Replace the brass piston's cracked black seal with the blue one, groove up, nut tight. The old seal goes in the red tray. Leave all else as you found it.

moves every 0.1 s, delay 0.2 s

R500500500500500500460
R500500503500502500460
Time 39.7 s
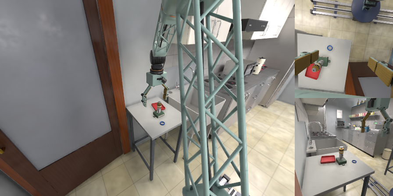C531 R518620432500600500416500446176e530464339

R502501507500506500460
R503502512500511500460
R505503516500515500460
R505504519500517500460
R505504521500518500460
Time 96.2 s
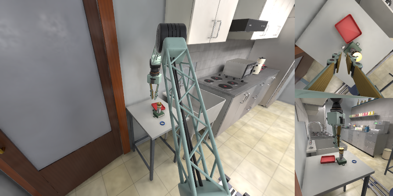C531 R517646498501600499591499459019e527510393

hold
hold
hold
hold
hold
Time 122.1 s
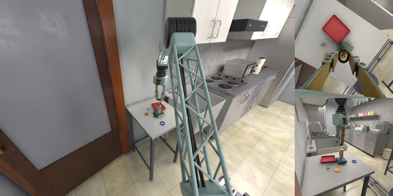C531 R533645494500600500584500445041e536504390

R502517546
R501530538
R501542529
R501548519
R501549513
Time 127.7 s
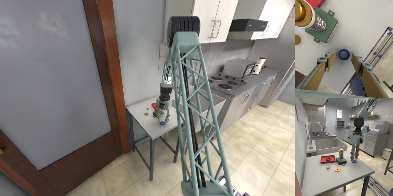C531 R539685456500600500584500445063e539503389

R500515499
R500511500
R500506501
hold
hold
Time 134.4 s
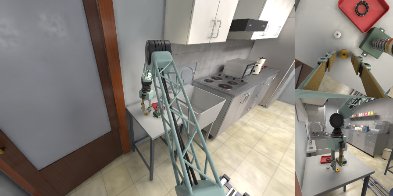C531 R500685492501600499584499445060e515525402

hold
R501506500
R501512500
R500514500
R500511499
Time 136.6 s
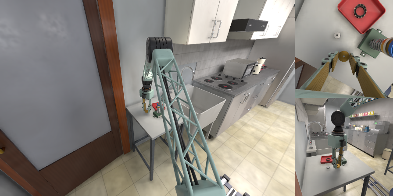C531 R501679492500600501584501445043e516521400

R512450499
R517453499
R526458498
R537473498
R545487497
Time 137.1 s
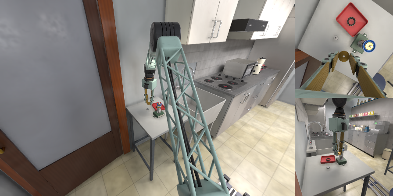C531 R507652491500600502584501445043e522506390

R545499497
R538504498
R525508499
R515511499
R506507500
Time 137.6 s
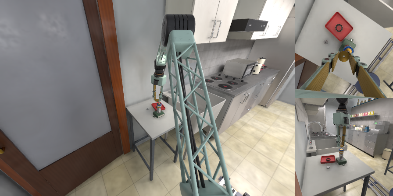C531 R529646490499600501584501445043e534501387

R501502500
hold
hold
R500503500
R500505500
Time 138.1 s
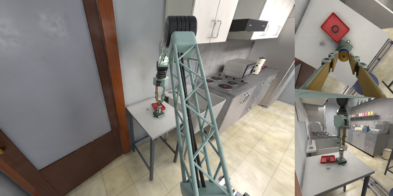C531 R533648490500600501584500445043e536503388

R500506500
R500505500
hold
hold
hold
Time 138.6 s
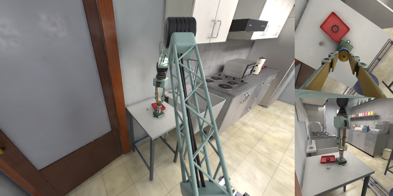C531 R533651490500600501584500445043e536504389

hold
R500504500
R500507500
R500509500
R500507500
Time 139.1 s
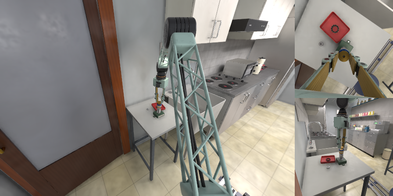C531 R533651490500600501584500445043e536504390

R500504500
hold
hold
R500501500500500500514
hold
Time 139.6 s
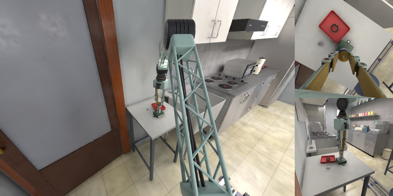C531 R533655490500600501584500445043e536505391

hold
hold
R500494501
R500484501
R495476504500500500487
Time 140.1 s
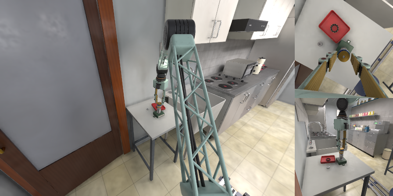C531 R533655490500600500584500445057e536505391

R486476510
R475485519499500500500
R465494527
R460505532
R459513533
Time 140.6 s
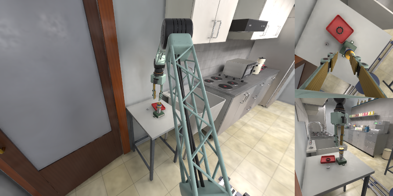C531 R525644496500600500584500445044e533505390

R465525529
R474539521
R483549514
R488553510
R491552507
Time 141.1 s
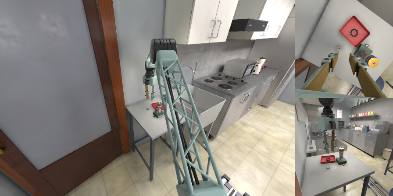C531 R508656510501600498584498445044e522524402

R493548505
R495540504
R496529504
R498516502
R499506501
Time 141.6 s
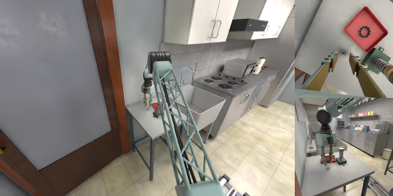C531 R503681513501600499584499445044e518539410

hold
hold
R500505500
R500510500
R500513500
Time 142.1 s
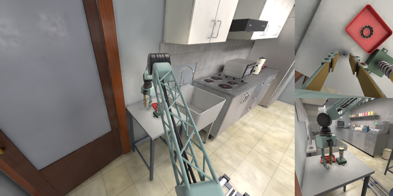C531 R503684514500600500584500445044e518542411

R500512500
R500510500
R500508500
R500504500
hold
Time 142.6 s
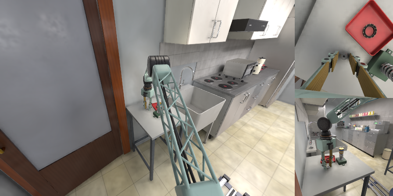C531 R503690513500600500584500445044e518545413

hold
R500500500500500500478
hold
hold
hold
hold
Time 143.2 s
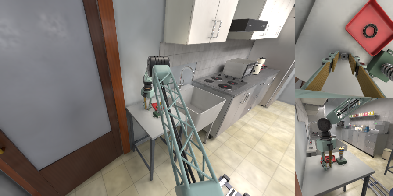C531 R503691514500600500584500445035e518546413

hold
R501495500500500500494
R501485499
R502474498
R505466496500499500500
R508460493499498500500
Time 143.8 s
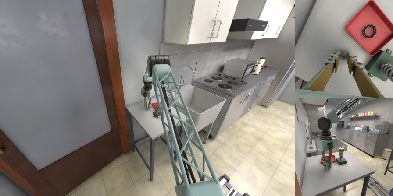C531 R503688513500600500584500445027e518544412

R511453491499498500500
R513450490499498500500
R514450490499497500500
R516451487
R520455483498498500500
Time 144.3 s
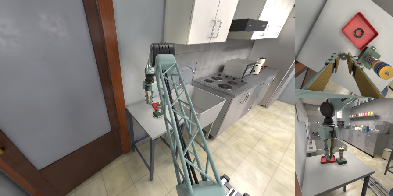C531 R508666510500600502585501448027e521527404

R527465478498498500500
R535479473
R537493471
R534501473
R526507480
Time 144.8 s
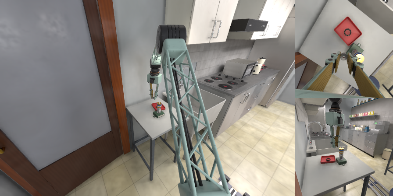C531 R521645499499600501587501451027e530508393

R516511487
R508510493
hold
hold
hold
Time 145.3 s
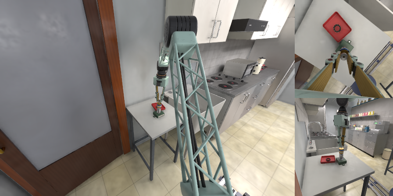C531 R533649490499600500587501451027e536503388

R500501500
R500502500
R500505500
R500506500
R500507500
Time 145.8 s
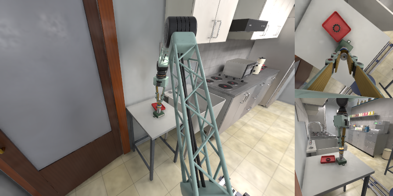C531 R533649490500600500587500451027e536503389

R500505500
hold
hold
R500501500500516500500
R500501500500533500500
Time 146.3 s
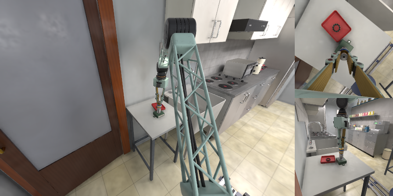C531 R533651490500600500587500451027e536504390

R500501500500540500500
R500501500500541500500
R500501500500541500500
R500501500500540500500
R500501500500540500500
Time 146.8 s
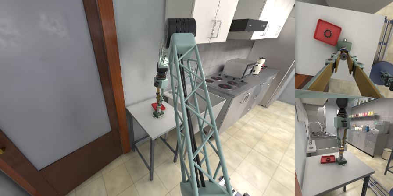C531 R533651490500600500549500413027e536504390

R500501500500540500500
R500501500500540500500
R500501500500540500500
R500501500500540500500
R500501500500540500500
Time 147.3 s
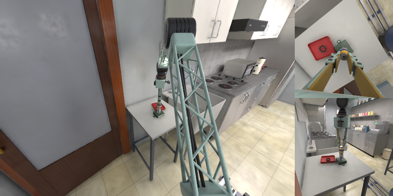C531 R533651490500600500475500403027e536504389

R500501500500540500500
R500501500500540500500
R500501500500540500500
R500501500500540500500
R500501500500540500500
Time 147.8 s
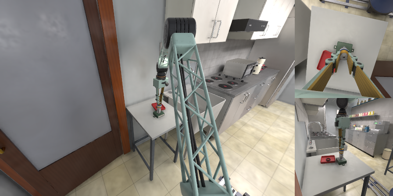C531 R533651490500600500415500447027e536504390

R500501500500540500500
R500501500500540500500
R500501500500539501500
R500501500500540500500
R500501500500540500500
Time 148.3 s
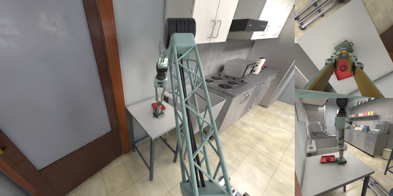C531 R533651490500600500402500520027e536504390

R500501500500540500500
R500500500501540501500
R500500500500540500500
R500500500500540500500
R500500500500539500500
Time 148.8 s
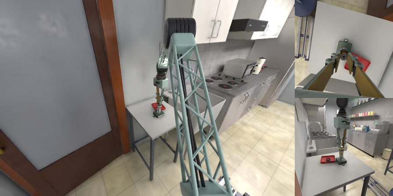C531 R533651490500600500443500582027e536504389

R500500500501539501500
R500500500500540501500
R500500500500540500500
R500500500500540500500
R500500500500540500500
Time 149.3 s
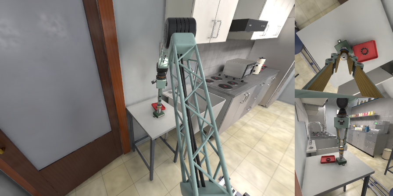C531 R533652490500600500514500599027e536504390

R500500500500540500500
R500500500500540500500
R500500500500540500500
R500500500500539500510
R500500500500530500500
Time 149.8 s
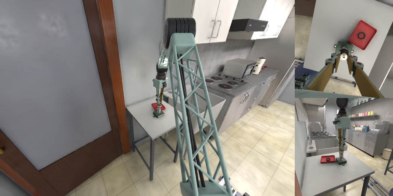C531 R533652490500600500579500562027e536504390

R500500500500514500500
hold
hold
R500500500500489500500
R500500500500472500500
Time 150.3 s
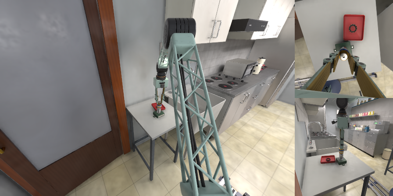C531 R533652490500600500597500524037e536504390

R500500500500462500500
R500500500500459500500
R500500500500459500500
R500499500500460500500
R500499500500460500500
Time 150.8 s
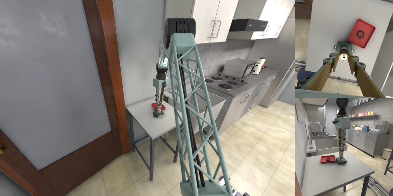C531 R533652490500600500574500568037e536504390

R500500500500460500500
R500500500500460500500
R500500500500460500500
R500500500500459500500
R500500500500460500500
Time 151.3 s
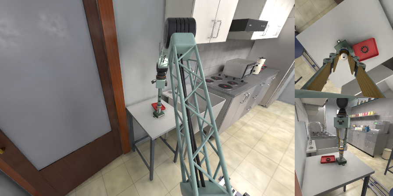C531 R533651490500600500507500600037e536504389

R500500500500460500500
R500499500500459500500
R500500500500460500500
R500500500500460499500
R500500500500460499500
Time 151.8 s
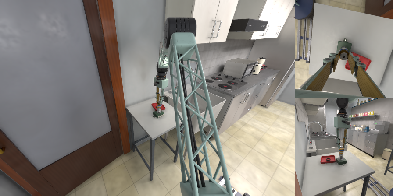C531 R533651490500600500435499576037e536504389

R500500500500460500500
R500499500500459500500
R500500500500459500500
R500500500500460500500
R500500500500460500500
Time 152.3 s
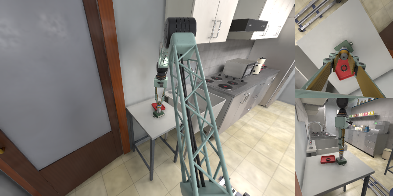C531 R533651490500600500400500510037e536504389

R500499500500460500500
R500499500500460499500
R500500500500460499500
R500500500500459500500
R500500500500460500500
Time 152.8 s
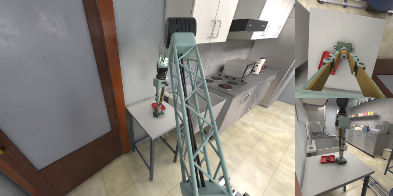C531 R533651490500600500421500438037e536504389

R500500500500460500500
R499500500500459500500
R500500500500460500500
R500500500500460500500
R500500500500467500500
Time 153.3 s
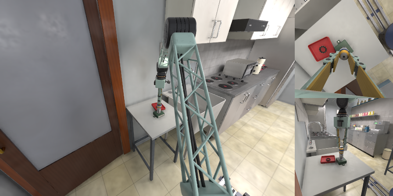C531 R533651490500600500487500401037e536504389

R500500500500484500500
R500500500500496500500
hold
R500500500500501500485
hold
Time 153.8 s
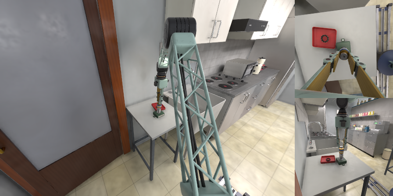C531 R533651490500600500532500405037e536504389

hold
hold
hold
hold
R500500500500500500494
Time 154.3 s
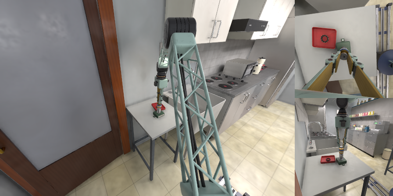C531 R533651490500600500531500405027e536504389

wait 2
R500500500500517500500
R500500500500534500500
R500500500500540500500
R500500500500540500500
R500500500500540500500
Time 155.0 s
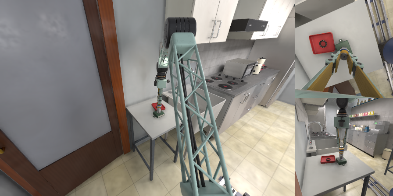C531 R533651490500600500499500400027e536504389

R500500500500540500500
R500500500500540500500
R500500500500540500500
R500500500500540500500
R500500500500541500500
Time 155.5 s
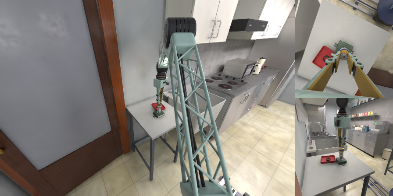C531 R533651490500600500430500428027e536504389

R500500500500540500500
R500500500500540500500
R500500500500540500500
R500500500500541500500
R500500500500541500500
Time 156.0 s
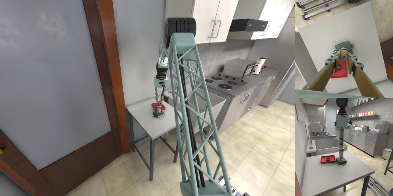C531 R533651490500600500400500497027e536504389

R500500500500540500500
R500500500500540500500
R500500500500540500500
R500500500500540500500
R500500500501540500500
